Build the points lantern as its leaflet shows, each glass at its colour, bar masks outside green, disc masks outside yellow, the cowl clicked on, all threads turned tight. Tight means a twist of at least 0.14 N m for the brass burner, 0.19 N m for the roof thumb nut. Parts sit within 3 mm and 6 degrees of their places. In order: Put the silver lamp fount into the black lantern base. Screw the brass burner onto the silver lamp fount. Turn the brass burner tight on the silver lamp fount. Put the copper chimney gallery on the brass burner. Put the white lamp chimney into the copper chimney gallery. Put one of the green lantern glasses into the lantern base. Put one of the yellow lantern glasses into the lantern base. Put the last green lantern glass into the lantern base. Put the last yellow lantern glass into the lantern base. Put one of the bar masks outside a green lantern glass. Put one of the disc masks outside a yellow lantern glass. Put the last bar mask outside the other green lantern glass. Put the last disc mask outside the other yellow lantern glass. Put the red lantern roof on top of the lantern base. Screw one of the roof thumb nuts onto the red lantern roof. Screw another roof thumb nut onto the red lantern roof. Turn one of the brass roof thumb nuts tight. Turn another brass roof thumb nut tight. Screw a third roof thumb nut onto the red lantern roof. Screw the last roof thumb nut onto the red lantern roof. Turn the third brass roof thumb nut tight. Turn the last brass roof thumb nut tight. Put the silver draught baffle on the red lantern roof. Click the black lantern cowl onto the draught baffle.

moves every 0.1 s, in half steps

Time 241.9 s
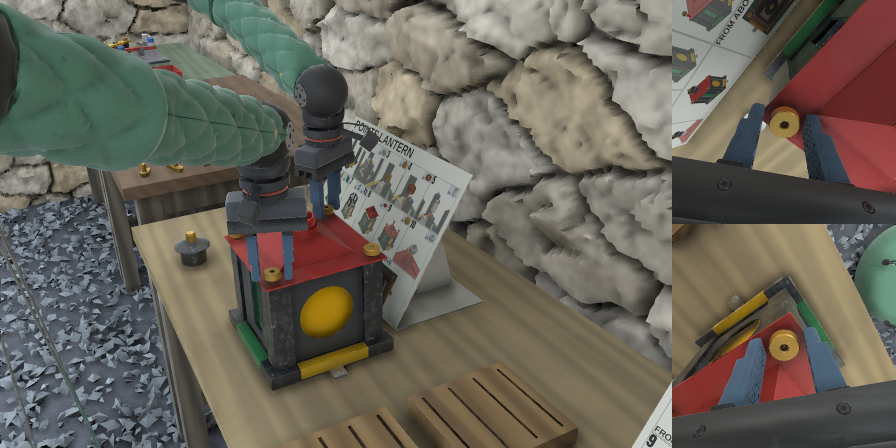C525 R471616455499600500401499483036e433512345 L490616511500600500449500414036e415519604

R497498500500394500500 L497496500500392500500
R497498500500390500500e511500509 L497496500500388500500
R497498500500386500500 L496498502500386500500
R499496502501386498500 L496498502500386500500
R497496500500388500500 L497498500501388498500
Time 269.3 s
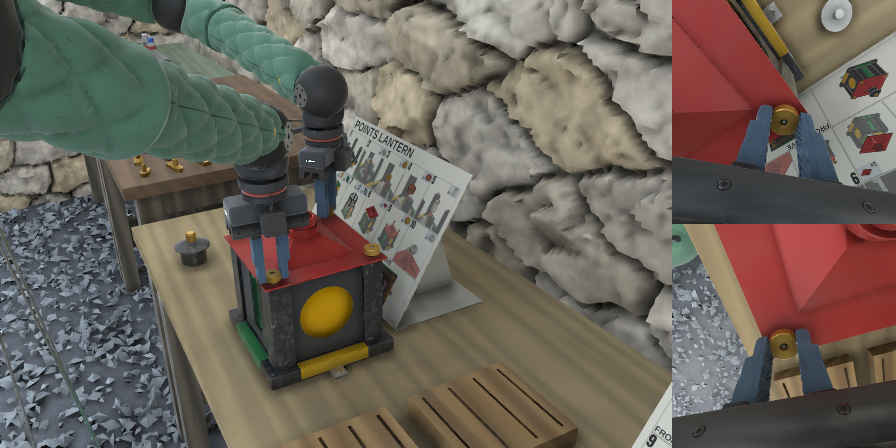C525 R471616454500600500596500528023e434509345 L491616510500600500547500589023e410533606

R497496500500610500500 L496496502500610500500
R497496500499608502500 L496496502500608500500
R497496500500610500500e508502507 L496496502500610500500
R497496500500608500500 L497496503500608500500
R497496500500606500500 L497496503500606500500
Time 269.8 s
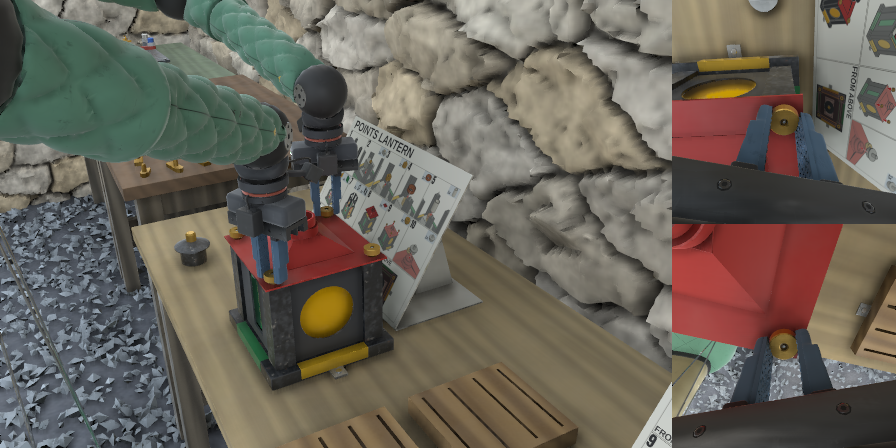C525 R471616454500600500575500434023e434509345 L490616510500600500600500508023e412527605

R497496500500606500500 L497496503500608500500
R497496500500608500500 L497496503500610500500
R497496500500608500500 L497496503500608500500
R497496500500608500500 L497496503500606500500
R497496500500610500500e506504505 L497496503500610500500
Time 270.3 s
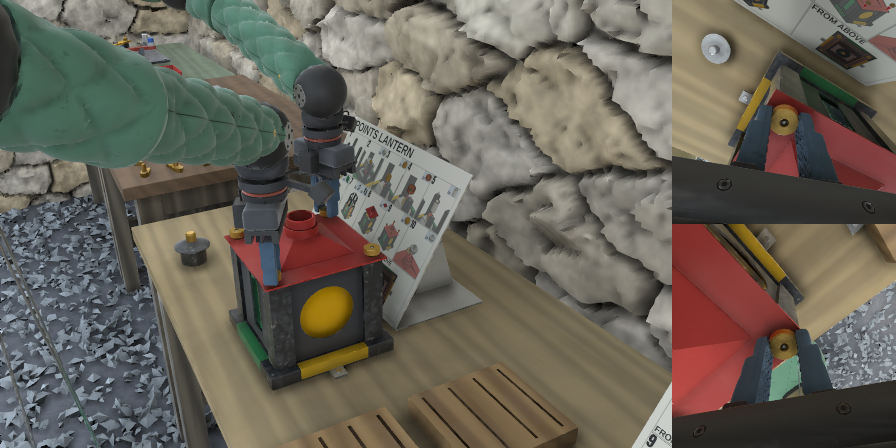C525 R471616455500600500486500401023e433511345 L490616510500600500562500421023e414522605

R497496500500608500500 L497496503500610500500
R497496500500610500500 L499496502500606500500
R497496500500608500500 L499496502500576500500
R497496500500604500500 L499496502500548500500
R497496500500578500500 L496496502500526500500
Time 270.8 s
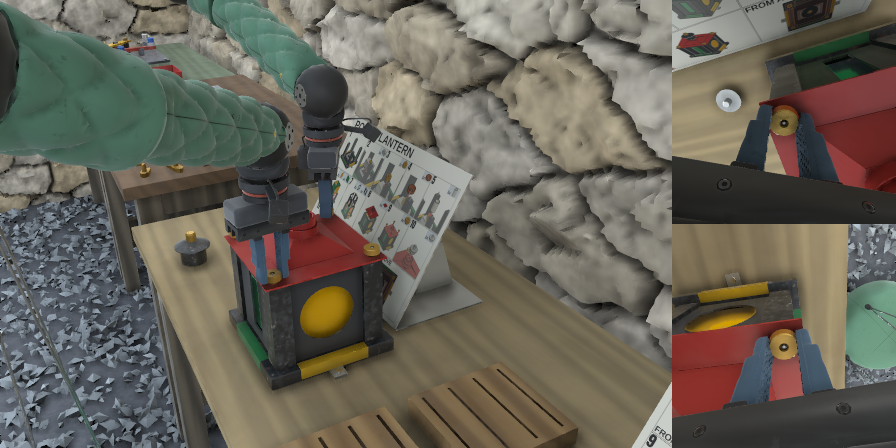C525 R471616455500600500410500455023e433512345 L490616511500600500492499400024e415519605

R497496500500548500500 L496496502
R497496500500526500500
hold
hold
hold
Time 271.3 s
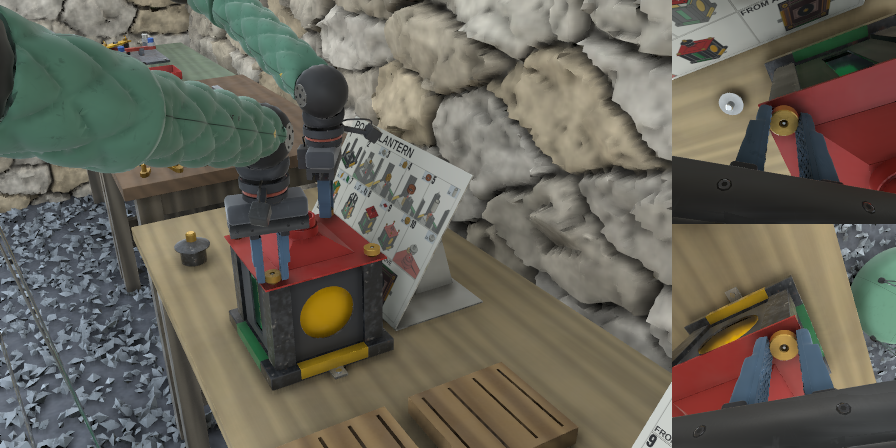C525 R471616454500600500403500474024e433512344 L490616511500600500488500401024e415519604

hold
R496494502
hold
hold
R497494503500504500513 L496496502500502500513
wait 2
R496496502
